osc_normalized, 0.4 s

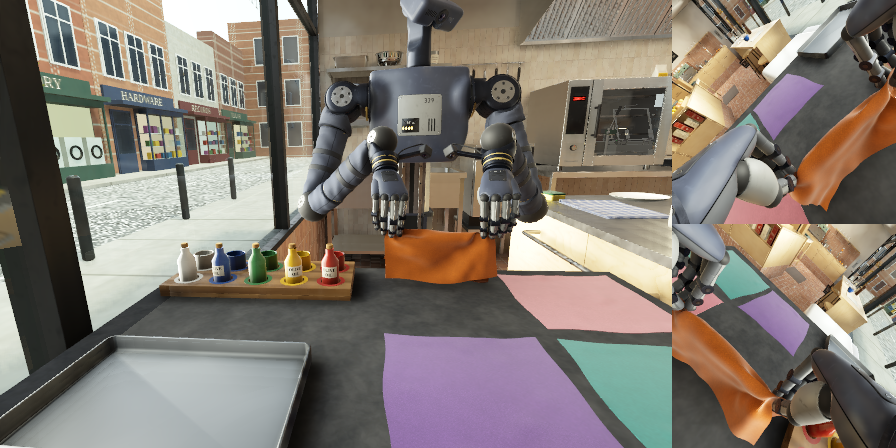R 433 -77 129, 2 1 -100, 99 15 2, 0, tips 14 36 126, 21 50 126, 3 52 126, -13 47 121, -28 49 110. L 443 113 129, 3 -1 -100, -97 23 -3, 0, tips 16 -36 124, 20 -49 125, 4 -46 126, -12 -47 122, -27 -49 109. Base. Camera 1192 -116 325, -97 -12 -23, -12 99 -2

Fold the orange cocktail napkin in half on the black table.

[0.119, 0.000, -0.101, 0.000, 0.000, 0.000, 1.00, 0.000, 0.000, 0.000, 0.000, 0.000, 0.000, 0.000, 0.000, 0.000, 0.000, 0.000, 0.000, 0.000, 0.000, 0.000, 0.121, -0.005, -0.098, 0.000, 0.000, 0.000, 1.00, 0.000, 0.000, 0.000, 0.000, 0.000, 0.000, 0.000, 0.000, 0.000, 0.000, 0.000, 0.000, 0.000, 0.000, 0.000, 0.000, 0.000, 0.000]
